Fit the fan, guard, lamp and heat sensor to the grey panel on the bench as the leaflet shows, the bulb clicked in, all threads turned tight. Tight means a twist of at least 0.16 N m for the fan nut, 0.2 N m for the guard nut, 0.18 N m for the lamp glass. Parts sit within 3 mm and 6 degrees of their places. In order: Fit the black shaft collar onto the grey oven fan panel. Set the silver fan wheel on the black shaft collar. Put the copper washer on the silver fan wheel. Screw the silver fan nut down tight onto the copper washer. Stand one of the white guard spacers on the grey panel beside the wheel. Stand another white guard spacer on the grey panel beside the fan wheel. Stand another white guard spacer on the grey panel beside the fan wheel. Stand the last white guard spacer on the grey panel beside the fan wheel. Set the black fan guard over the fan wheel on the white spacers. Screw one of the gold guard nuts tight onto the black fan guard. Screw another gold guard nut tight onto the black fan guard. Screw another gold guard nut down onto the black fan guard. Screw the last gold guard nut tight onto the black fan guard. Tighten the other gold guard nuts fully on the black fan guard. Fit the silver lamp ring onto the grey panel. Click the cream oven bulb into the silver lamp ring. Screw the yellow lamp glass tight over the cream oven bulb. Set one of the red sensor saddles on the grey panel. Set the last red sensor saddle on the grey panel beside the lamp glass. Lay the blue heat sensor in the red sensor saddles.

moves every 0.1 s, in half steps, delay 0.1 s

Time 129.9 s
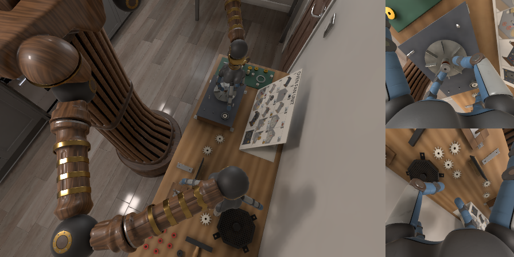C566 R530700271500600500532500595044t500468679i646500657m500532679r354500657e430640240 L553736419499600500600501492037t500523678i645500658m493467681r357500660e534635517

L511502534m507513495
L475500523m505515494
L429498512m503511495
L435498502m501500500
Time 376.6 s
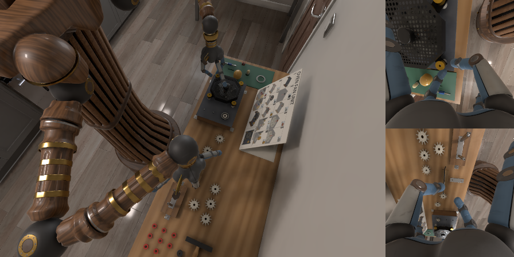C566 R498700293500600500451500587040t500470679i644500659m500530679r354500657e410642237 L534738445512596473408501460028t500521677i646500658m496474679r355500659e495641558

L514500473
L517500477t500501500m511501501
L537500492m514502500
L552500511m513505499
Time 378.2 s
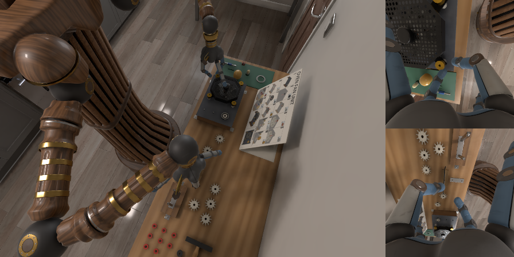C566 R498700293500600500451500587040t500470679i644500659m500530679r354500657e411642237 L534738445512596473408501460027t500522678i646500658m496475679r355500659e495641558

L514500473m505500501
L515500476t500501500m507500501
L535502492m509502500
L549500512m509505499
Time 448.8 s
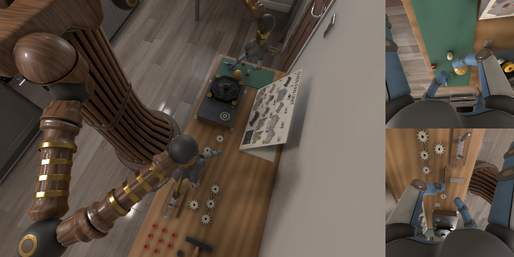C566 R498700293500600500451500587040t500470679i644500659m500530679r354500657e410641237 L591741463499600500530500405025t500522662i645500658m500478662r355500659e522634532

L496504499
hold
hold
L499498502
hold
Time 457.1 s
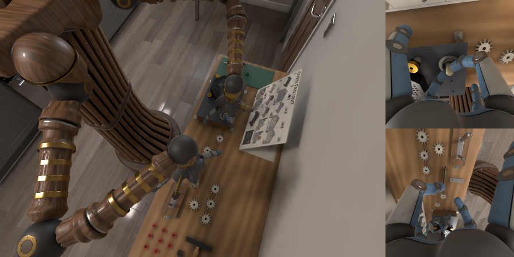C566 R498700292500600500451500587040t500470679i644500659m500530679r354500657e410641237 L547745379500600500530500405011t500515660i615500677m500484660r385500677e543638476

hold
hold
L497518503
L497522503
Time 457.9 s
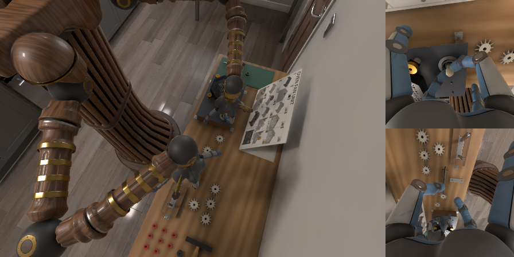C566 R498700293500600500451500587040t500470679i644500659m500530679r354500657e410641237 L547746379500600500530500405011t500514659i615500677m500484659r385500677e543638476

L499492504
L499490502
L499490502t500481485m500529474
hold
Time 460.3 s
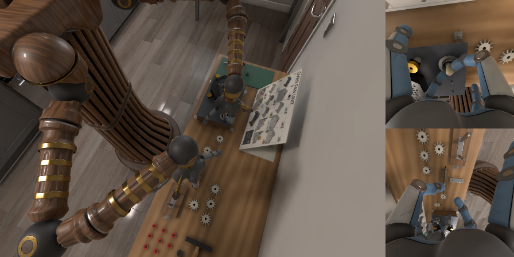C566 R498700292500600500451500587040t500470679i644500659m500530679r354500657e410641237 L547745379500600500530500405020t500519661i615500677m500480661r385500677e543637477

L499442502i521500489r483500491
L497422501i518500490r483500490
L499416504t500501501i515500489r484500489
L497426503i510500492r486500490
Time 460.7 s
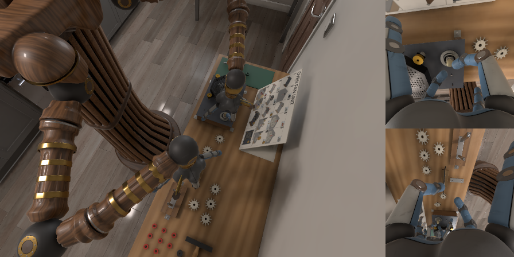C566 R498700292500600500451500587040t500470679i644500659m500530679r354500657e410641237 L547731379500600500530500405023t500521662i635500666m500479662r368500668e542628479

L497444501i509500492r489500492
L499470502
Lr498500498
L499500502498500499500i502500499
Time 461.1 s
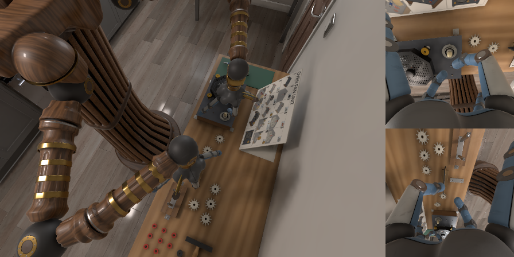C566 R498700292500600500451500587040t500470679i644500659m500530679r354500657e410641237 L547722379500600500530500405023t500522663i644500658m500479662r355500659e542623480

Lr498500498
Lr497500497
hold
hold
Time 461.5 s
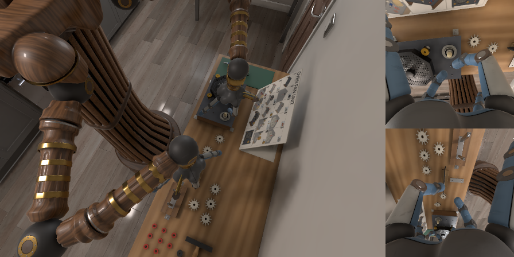C566 R498700292500600500451500587040t500470679i644500659m500530679r354500657e410641237 L547722379501600499530499405023t500522663i646500658m500479662r357500660e542623480

L499500504
hold
L499500504
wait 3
Lt500505504i498500502m500495505r498500499
Lt500525515i489500509m500474516r508500506
Lt500555520i476500516m500442521r521500514
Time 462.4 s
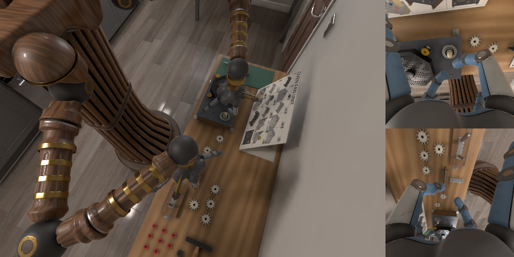C566 R498700292500600500451500587040t500470679i644500659m500530679r354500657e410641237 L547722379501600499530499405037t500528668i644500660m500472668r358500661e542623480

Lt500573513i468500518m500424512r530500517
Lt500562502i474500513m500440502r526500514
Lt500537495m500462495r516500507
Lt500515496m500483496
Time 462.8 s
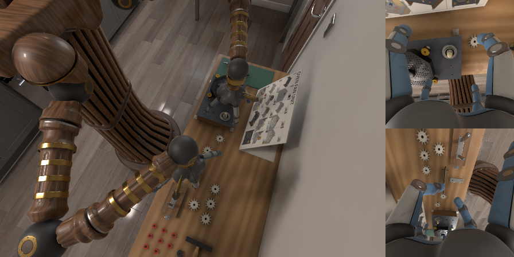C566 R498700292500600500451500587040t500470679i644500659m500530679r354500657e410641237 L547722379501600499530499405187t500605681i612500678m500398681r387500678e542623480

hold
Lt500500499i498500500m500498499r502500500
L499498508t500489500i493500500m500506499r507500500
L501498515500498500500t500487500i488500500m500512500r512500500
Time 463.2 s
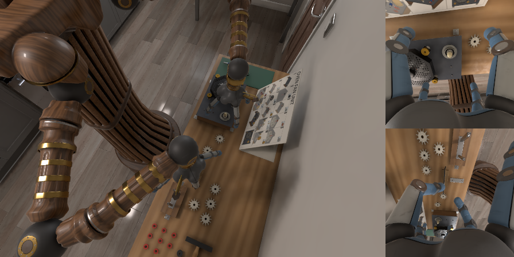C566 R498700292500600500451500587040t500470679i644500659m500530679r354500657e410641237 L547722379501600499530499405195t500609679i609500679m500391679r391500679e542623480

L504498523500494500500t500489500i488500500m500511500r512500500
L508498529500490500500t500494500i488500500m500511500r511500500
L510498536500486500500t500495500i488500500m500511500r511500500
L512496543499482502500t500496500i488500500m500511500r511500500
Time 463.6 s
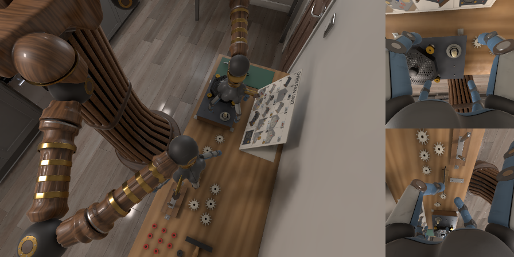C566 R498700292500600500451500587040t500470679i644500659m500530679r354500657e410641237 L549722384501600500535499406170t500595679i594500679m500405679r406500679e541623484

L512496547500480500500t500495500i488500500m500511500r511500500
L515496551500480500500t500493500i488500500m500511500r512500500
L515496552500478500500t500492500i488500500m500511500r512500500
L516496553500478500500t500492500i488500500m500511500r512500500
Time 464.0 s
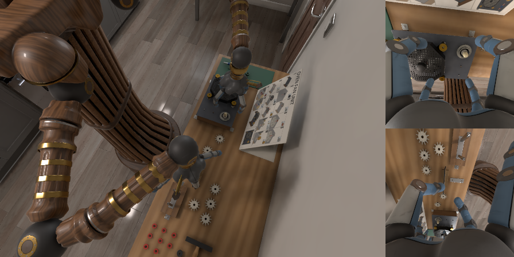C566 R498700292500600500451500587040t500470679i644500659m500530679r354500657e410641237 L553721396500600499551499414146t500586679i578500679m500421679r421500679e539621496

L516498553500478500500t500491500i488500500m500511500r512500500
L516498553500478500500t500491500i488500500m500512500r512500500
L516496555500478500500t500491500i488500500m500512500r512500500
L516496555500478500500t500491500i488500500m500512500r512500500
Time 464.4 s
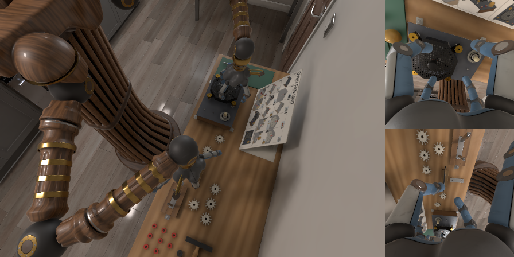C566 R498700292500600500451500587040t500470679i644500659m500530679r354500657e410641237 L556721405500600499564499423125t500577679i566500679m500432679r433500679e536620503

L515498552502478501500t500490500i488500500m500512500r512500500
L515498552502478501500t500488500i488500500m500512500r512500500
L516496553500478500500t500488500i488500500m500513500r512500500
L516496555500478500500t500488500i488500500m500513500r512500500
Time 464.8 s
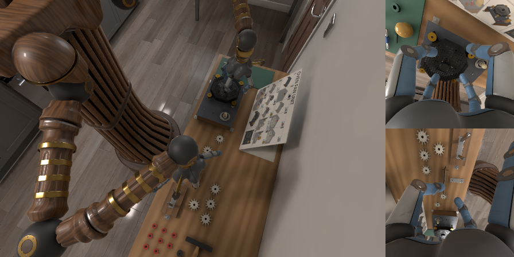C566 R498700292500600500451500587040t500470679i644500659m500530679r354500657e410641237 L560721418500600500577500436094t500562679i550500679m500448679r449500679e532619514

L516496555500478500500t500488500i494500500m500512500r511500500
L516496555500476500500t500487500i495500500m500506500r506500500
L516498555500476500500t500487500i496500500m500504500r504500500
L515498552500478500500t500496499i493500498m500507498r507500498
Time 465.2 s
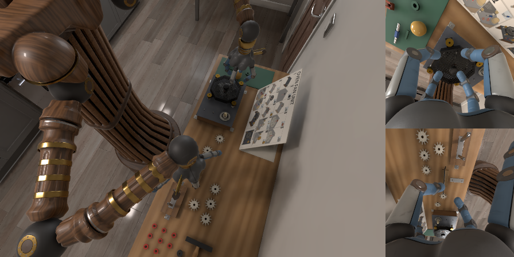C566 R498700293500600500451500587040t500470679i644500659m500530679r354500657e410641237 L564720430500600499587500451068t500546679i542500679m500458679r459500679e527618523

L515496552500478500500t500486494i476500490m500524490r523500490
L516496553500478500500t500496500i499500500m499500500r499500500
L516500553500478500500t500490497i491500496m500510496r509500496
L515502552500478500500t500505503i512500505m500487505r487500505
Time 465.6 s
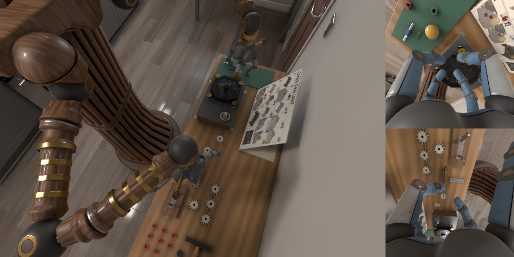C566 R498700293500600500451500587040t500470679i644500659m500530679r354500657e410641237 L567720440500600499594500465048t500538677i530500675m500470675r469500675e523617529

L515506552502478501500t500503502r492500503
L515512552502478501500e485512524
L514518548500478500500e489522519
L513526545500478500500
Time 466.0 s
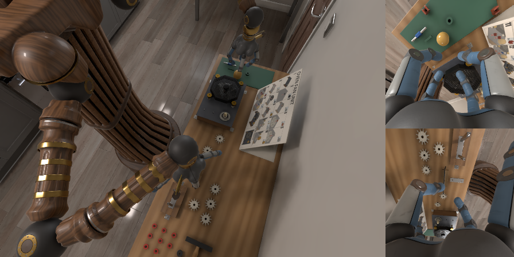C566 R498700293500600500451500587040t500470679i644500659m500530679r354500657e410641237 L571723452499600500599501483061t500540679i539500679m500460679r460500679e518619536

L511532538501478498500
L508536529501480498500
L504538523500482500500
L503536516500482500500
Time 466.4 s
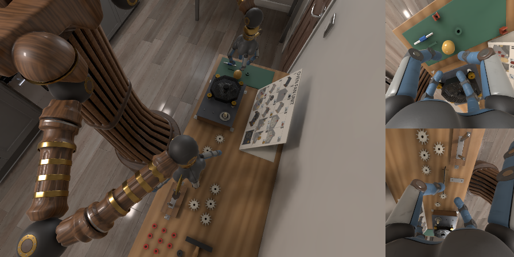C566 R498700293500600500451500587040t500470679i644500659m500530679r354500657e410641237 L573729458500600500600500497061t500541679i540500679m500460679r460500679e517622538

L500534511501484498500
L500532506501486498500
L500528504500488500500
L499524504500490500500
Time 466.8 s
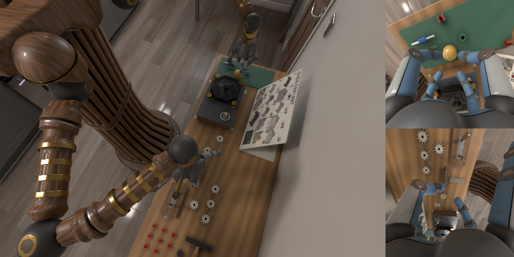C566 R498700293500600500451500587040t500470679i644500659m500530679r354500657e410641237 L574737460500600500600500509061t500540679i540500679m500460679r460500679e517627539

L497520501
L497516501
L497512501
L497508501
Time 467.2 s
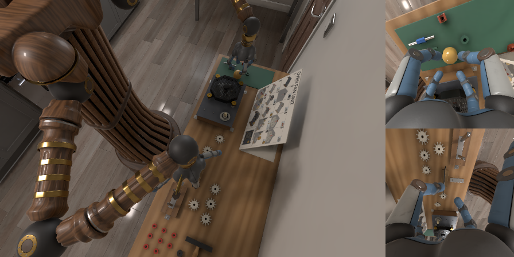C566 R498700293500600500451500587040t500470679i644500659m500530679r354500657e410641237 L574742461500600500599500512061t500540679i540500679m500460679r460500679e517630538

L497504501500498500500
hold
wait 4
L498498499
hold
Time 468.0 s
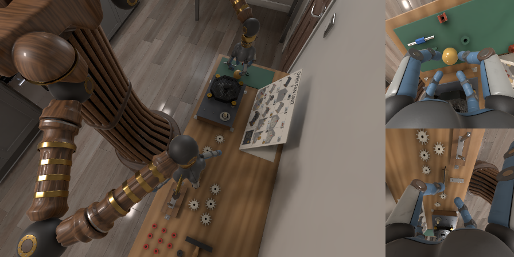C566 R498700293500600500451500587040t500470679i644500659m500530679r354500657e410641237 L574743461500600500599500513061t500540679i540500679m500460679r460500679e517630538

hold
L500502500
L500516500
L498534499
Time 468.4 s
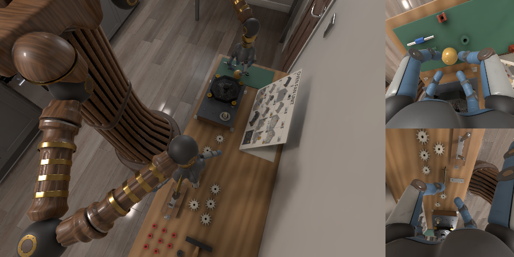C566 R498700293500600500451500587040t500470679i644500659m500530679r354500657e410641237 L574744460500600500599500513061t500540679i540500679m500460679r460500679e518631538

L498544499
L498546499
L498536499
L497524501
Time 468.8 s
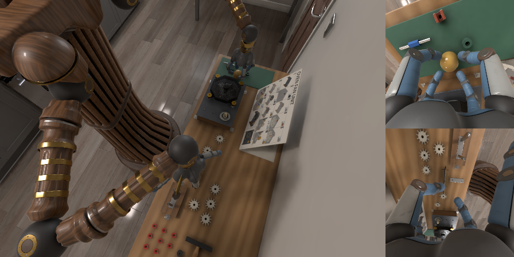C566 R498700293500600500451500587040t500470679i644500659m500530679r354500657e410641237 L574753460499600500599501513061t500540679i540500679m500460679r460500679e519636536

L499510502
L497502501
hold
Lt500497500i498500500m500503500r503500500
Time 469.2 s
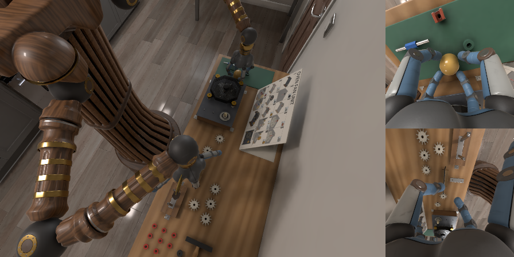C566 R498700293500600500451500587040t500470679i644500659m500530679r354500657e410641237 L574755460500600500599500513061t500540679i540500679m500460679r460500679e519638536

Lt500494500i496500500m500505500r505500500
Lm500505500r505500500
Lt500494500i496500500m500505500r505500500
Lt500494500i496500500m500505500r505500500
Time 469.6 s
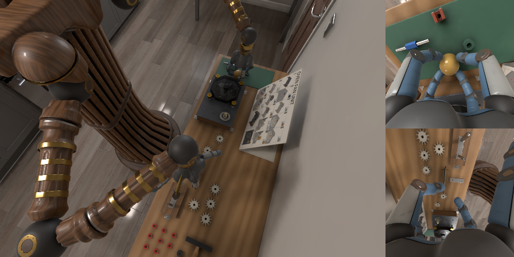C566 R498700293500600500451500587040t500470679i644500659m500530679r354500657e410641237 L574755460500600500599500513051t500535679i536500679m500464679r464500679e519638536

Lt500494500i496500500m500505500r505500500
Lt500500499i495500500m500501500r505500500
Lt500496498i496500498m500506497r504500498
Lt500490495i488500494m500514493r512500494
Lt500484493i480500490m500522490r520500490
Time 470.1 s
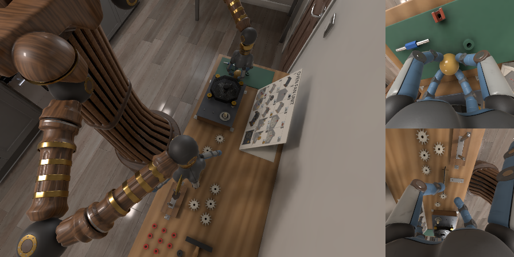C566 R498700293500600500451500587040t500470679i644500659m500530679r354500657e410641237 L574755460500600500599500513046t500532679i534500679m500466679r468500679e519638536

Lt500483492i478500490m500523489r522500489
Li479500490
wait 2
L499474502
L498446499
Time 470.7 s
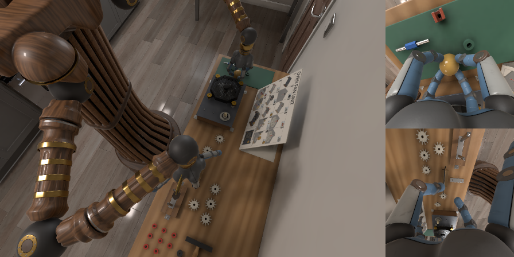C566 R498700293500600500451500587040t500470679i644500659m500530679r354500657e410641237 L574755460500600500599500513044t500531679i533500678m500467678r469500678e519637536

L495416490500492500500
L488400476500482500500
L481398453500476500500
L474414426500474500500
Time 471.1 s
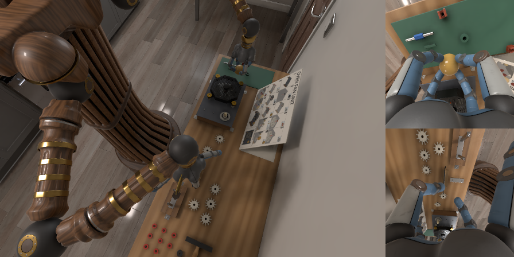C566 R498700293500600500451500587040t500470679i644500659m500530679r354500657e410641237 L573736456500600500598500522044t500531679i533500678m500467678r469500678e519625536

L469438405499472502500
L464460395499470502500
L460474389500470500500
L459480387500472500500
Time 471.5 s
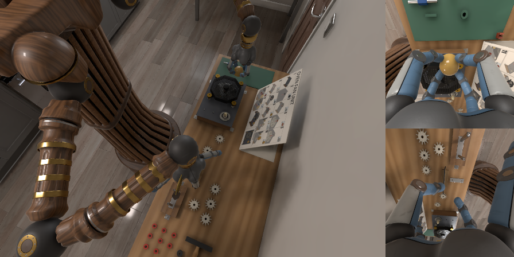C566 R498700293500600500451500587040t500470679i644500659m500530679r354500657e410641237 L566724435500600500590500543044t500531679i533500678m500467678r469500678e527619524

L459480387499472502500
L458482388499472502500
L460482391500472500500e537510411
L460482389498472499500e534510404
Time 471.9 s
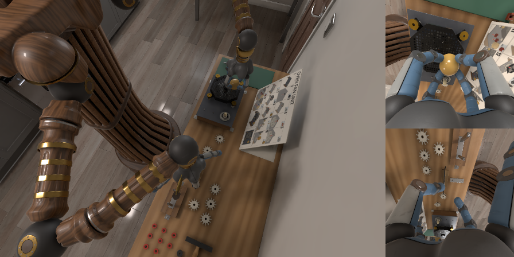C566 R498700292500600500451500587040t500470679i644500659m500530679r354500657e410641237 L558720410500600501579500561044t500531679i533500678m500467678r469500678e536619505

L460486389498472499500
L461494394498472499500
L466526413497472501500
L474558437499476502500
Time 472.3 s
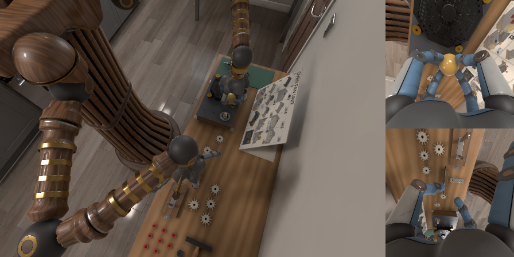C566 R498700292500600500451500587040t500470679i644500659m500530679r354500657e410641237 L550719385501600500564499577044t500531679i533500678m500467678r469500678e541621484

L487570467
L495564490498496499500
L497548503
L498530506
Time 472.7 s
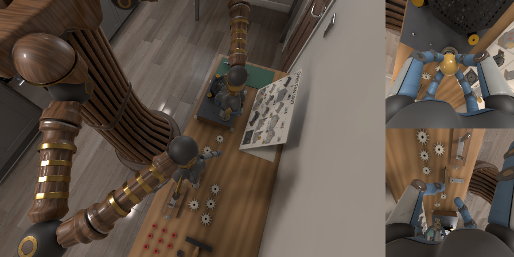C566 R498700292500600500451500587040t500470679i644500659m500530679r354500657e410641237 L547733379499600501557500582044t500531679i533500678m500467678r469500678e543630477

L499514504
L499504502
L499500502
hold
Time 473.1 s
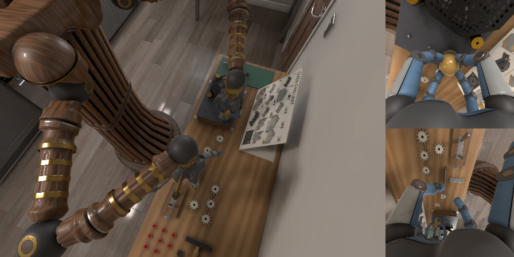C566 R498700292500600500451500587040t500470679i644500659m500530679r354500657e410641237 L547736379500600500557500582044t500531679i533500678m500467678r469500678e543631477

hold
hold
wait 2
L499502504
L499508504
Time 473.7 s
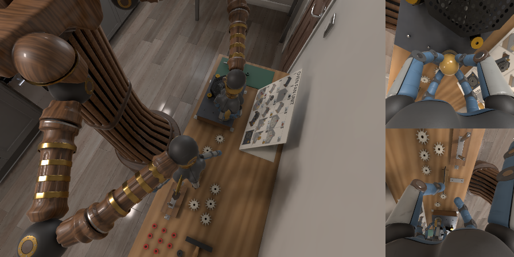C566 R498700292500600500451500587040t500470679i644500659m500530679r354500657e410641237 L547737379500600500557500582044t500531679i533500678m500467678r469500678e543631477

L499510504
L499510504
L499510504
hold
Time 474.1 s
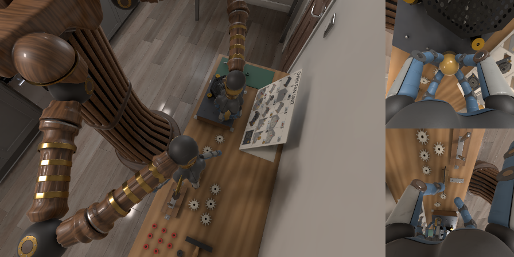C566 R498700292500600500451500587040t500470679i644500659m500530679r354500657e410641237 L548739379500600500557500582044t500531679i533500678m500467679r469500678e543632477

L499498504
L499498502
hold
hold
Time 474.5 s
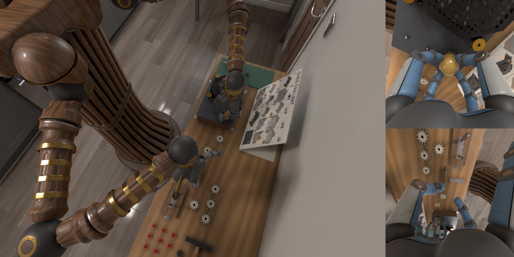C566 R498700292500600500451500587040t500470679i644500659m500530679r354500657e410641237 L547739379500600500557500582044t500531679i533500678m500467679r469500678e543632477

hold
hold
L499498502501540498500
L499500502501580498500
L499500502500592500500
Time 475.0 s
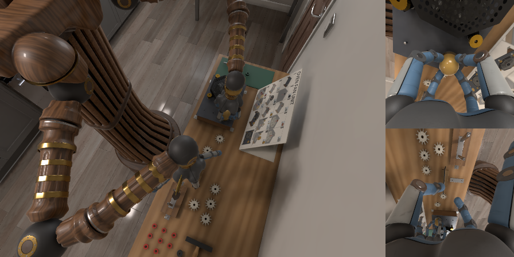C566 R498700292500600500451500587040t500470679i644500659m500530679r354500657e410641237 L547739379500600500573499569044t500531679i533500678m500467679r469500678e543632477

L500498504500592500500
L500500504500594500500i479502490
L500500504500594500500
L500498504498594499500
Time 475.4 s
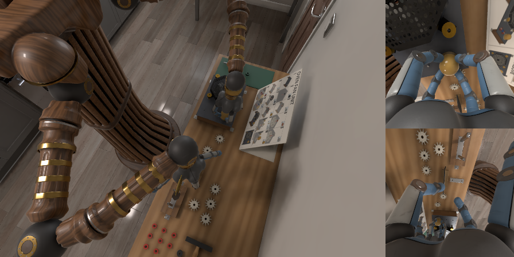C566 R498700292500600500451500587040t500470679i644500659m500530679r354500657e410641237 L547739379500600500600500496044t500531679i533500678m500467679r469500678e543631476

L500500504498594499500
L500500504501594498500
L500498504501592498500
L502500505500592500500
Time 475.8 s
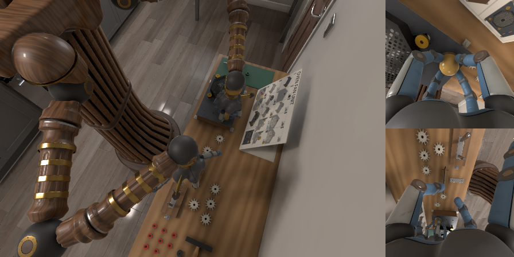C566 R498700292500600500451500587040t500470679i644500659m500530679r354500657e410641237 L547739379500600500579500438044t500531679i533500678m500467679r469500678e543630476

L502500505500594500500
L502498505501594498500
L502500505499594497500
L503500503498592499500m502523489
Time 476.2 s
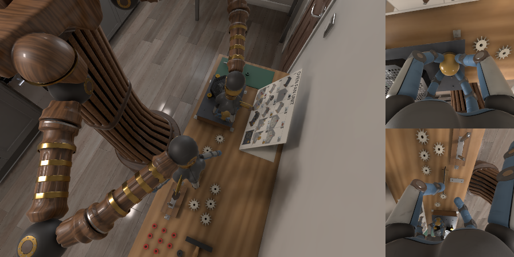C566 R498700292500600500451500587040t500470679i644500659m500530679r354500657e410641237 L547740379500600500510500401044t500531679i532500678m499467678r469500678e543629476

L503498503500592500500
L503498503501594498500
L503500503499594497500
L503500503498594499500
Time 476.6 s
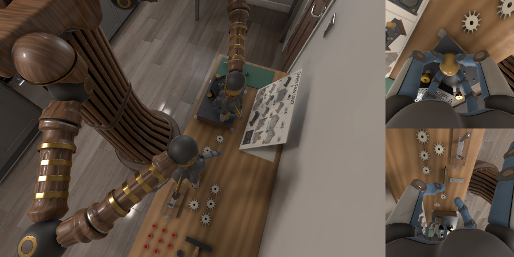C566 R498700292500600500451500587040t500470679i644500659m500530679r354500657e410641237 L547740379499600500450500413044t500531679i532500678m499468678r469501678e543628475

L503498503500592500500t500484493m502522490
L503500503501592498500
L504500501499594497500
L504498501498594499500
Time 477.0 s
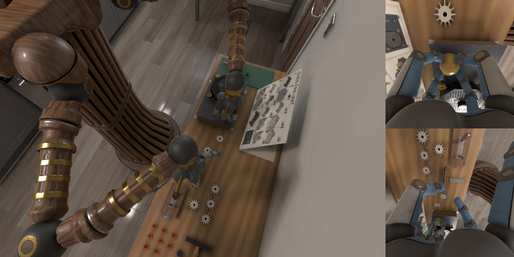C566 R498700292500600500451500587040t500470679i644500659m500530679r354500657e410641237 L547740379499600500406499467044t500532679i532501678m500468678r469501678e543628475

L502500501500594500500
L502500501501594498500
L502500501499592497500
L501500503498592499500
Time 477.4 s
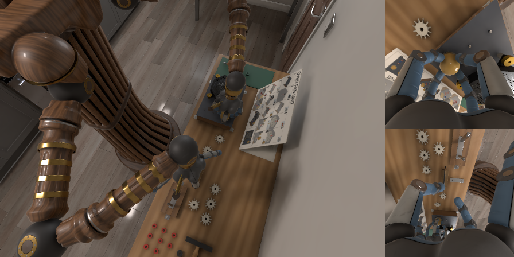C566 R498700292500600500451500587040t500470679i644500659m500530679r354500657e410641237 L547740379499600501407499537044t500532679i533501678m500469678r469501678e543627474

L501500503498594499500
L501500503499594497500
L501500503501594498500
L499500502500582500500
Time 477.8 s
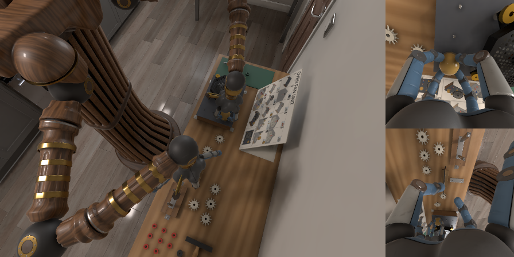C566 R498700292500600500451500587040t500470679i644500659m500530679r354500657e410641237 L547740379500600501462499592044t500532679i533501678m501468678r470500678e543627474

L499500502500546500500
hold
hold
Lt500485493i481499491m499519491r518500491
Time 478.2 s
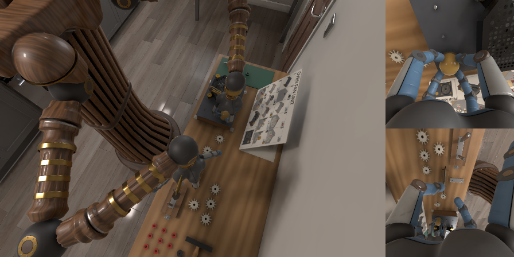C566 R498700292500600500451500587040t500470679i644500659m500530679r354500657e410641237 L547740379500600501481499598044t500532679i533501678m501468678r469500678e543626474

Lt500493497i491500496m500509496r508500496
L501500503498500499500t500501500i500500501m500500501r500501500
Li501500500m500499500r499500500
L499500502t500502500i501500500m500498500r498500500
Lt500502500i501500499m500498499r498500500
Lt500504500i503500500m500496500r496500500
